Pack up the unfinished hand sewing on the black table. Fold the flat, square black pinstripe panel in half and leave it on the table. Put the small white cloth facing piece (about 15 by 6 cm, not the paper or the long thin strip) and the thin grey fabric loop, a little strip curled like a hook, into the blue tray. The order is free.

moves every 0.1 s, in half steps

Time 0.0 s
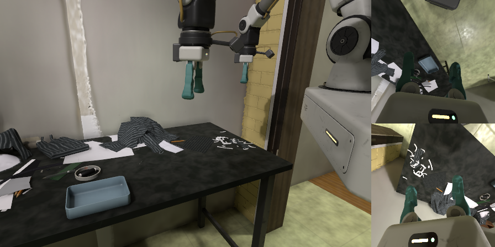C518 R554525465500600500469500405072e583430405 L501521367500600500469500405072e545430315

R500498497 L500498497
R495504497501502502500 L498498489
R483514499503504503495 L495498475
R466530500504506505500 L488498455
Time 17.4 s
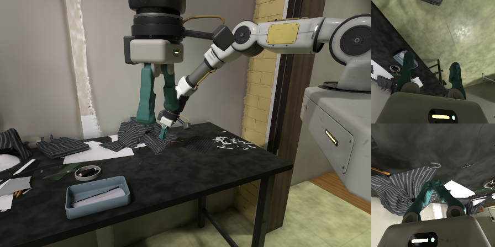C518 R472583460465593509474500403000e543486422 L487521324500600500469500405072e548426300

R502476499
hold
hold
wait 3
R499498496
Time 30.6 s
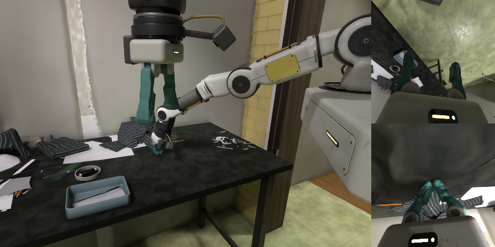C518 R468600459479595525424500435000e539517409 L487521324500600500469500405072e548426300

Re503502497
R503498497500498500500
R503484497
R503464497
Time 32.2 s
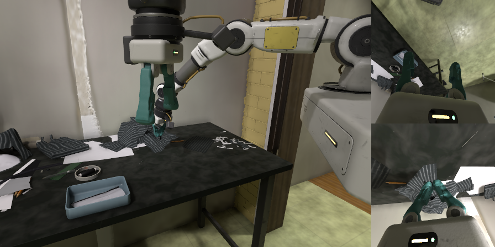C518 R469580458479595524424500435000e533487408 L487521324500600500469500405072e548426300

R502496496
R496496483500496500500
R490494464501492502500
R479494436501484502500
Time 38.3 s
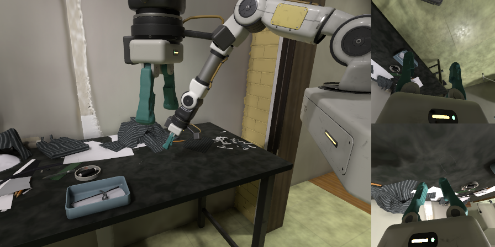C518 R481583440456589511475500403024e545471419 L487521324500600500469500405072e548426300

R565500597501506502503
R565500597501506502500
R566500599500506503500
R566500599500506503500
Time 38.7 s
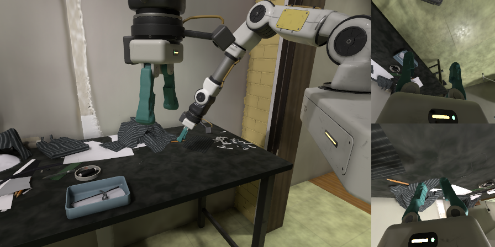C518 R494583459456589513471500404027e558474432 L487521324500600500469500405072e548426300

R568500597501506502500
R567500596501506502500
R565500594501508502500
R565502594500508503500
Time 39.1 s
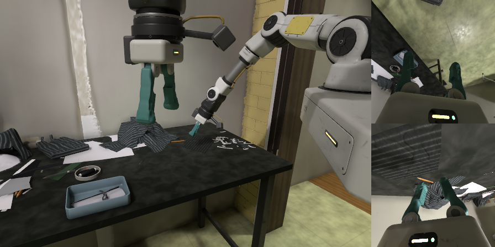C518 R507584479456588516467500406027e573480440 L487521324500600500469500405072e548426300

R563504591501506504500
R559510587503506503500
R552520579
R545530567
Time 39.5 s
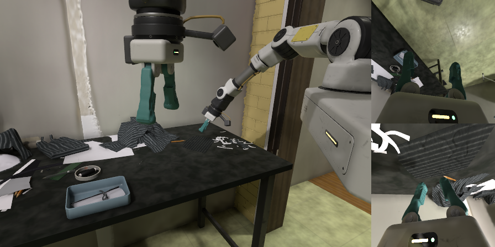C518 R518586496455587518463500407027e584490444 L487521324500600500469500405072e548426300

R536532548
R523526530
R512514514
hold
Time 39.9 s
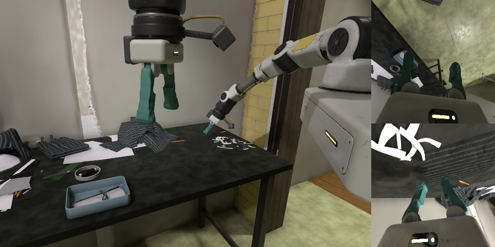C518 R524592504455587518463500407027e585500443 L487521324500600500469500405072e548426300

hold
hold
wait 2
R498498494
hold
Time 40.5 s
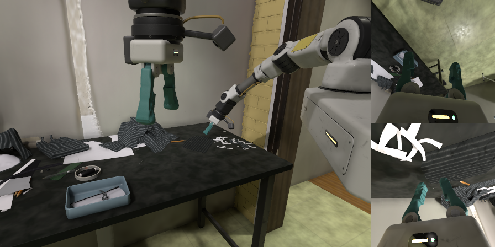C518 R523592504455587518463500407027e585500443 L487521324500600500469500405072e548426300

hold
hold
R494508502
R487520506
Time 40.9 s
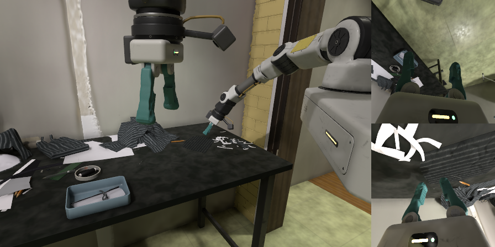C518 R522593504455587518463500407027e584501443 L487521324500600500469500405072e548426300

R483528504
R485528505
R491524502
R497518500
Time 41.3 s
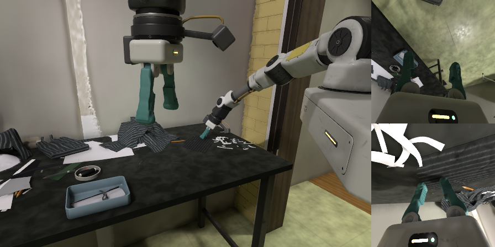C518 R520599505455587518463500407027e578510440 L487521324500600500469500405072e548426300

R502510499
R502506496500500500497
R500506497500500500490
R500508497500500500490
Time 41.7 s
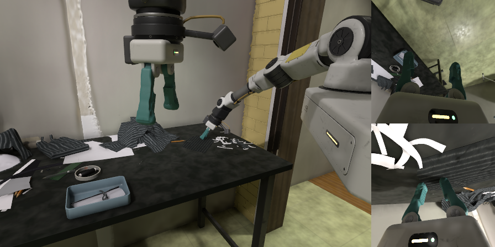C518 R520599505454587518463500407023e577512439 L487521324500600500469500405072e548426300

R502508496500500500490
R502506496500500500495
hold
hold
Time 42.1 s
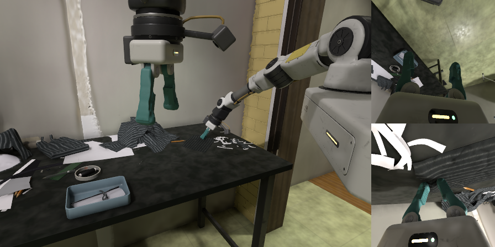C518 R520600505454587518463500407015e577512439 L487521324500600500469500405072e548426300

hold
hold
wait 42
R500506497499500498496
hold
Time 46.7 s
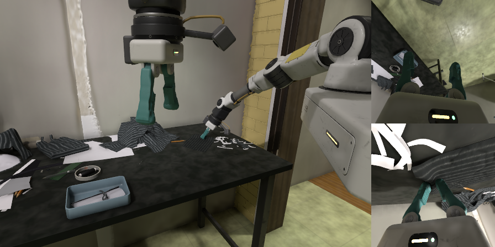C518 R520600505454587518463499407012e577513439 L487521324500600500469500405072e548426300

R502508496502500499496
hold
hold
R502506499
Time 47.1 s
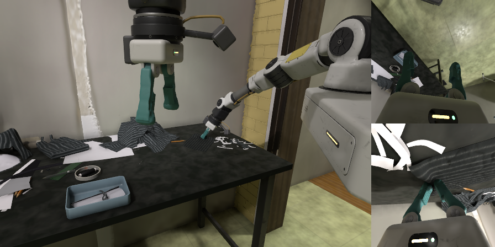C518 R520600505455587519463500407005e577512439 L487521324500600500469500405072e548426300

R502506499499500498495
hold
R503506497500500500500
hold
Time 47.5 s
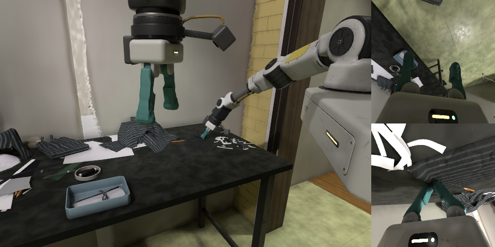C518 R520600505455587518462500407002e577513439 L487521324500600500469500405072e548426300

R502502496
R499490493499500498500
R497474487499500496500
R495454478498500491500
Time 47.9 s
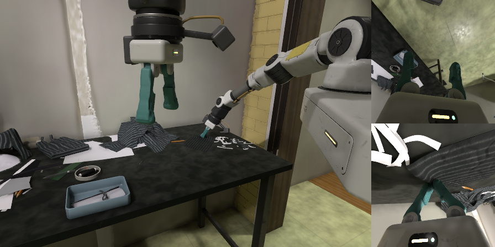C518 R519597504456588518462500407002e578509440 L487521324500600500469500405072e548426300

R493444467497500487500e503424519
R488448458497502481500
R485456455502504477500
R486468456505504478500
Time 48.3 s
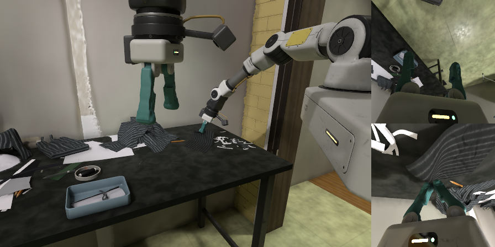C518 R516588497468593518461505408002e576493442 L487521324500600500469500405072e548426300

R490474464506504479500
R495484475505504488500
hold
hold
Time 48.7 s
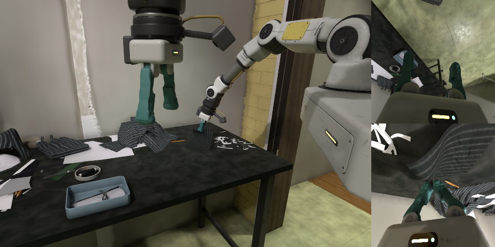C518 R515586493475594522460510409002e569484440 L487521324500600500469500405072e548426300

hold
hold
hold
hold
hold
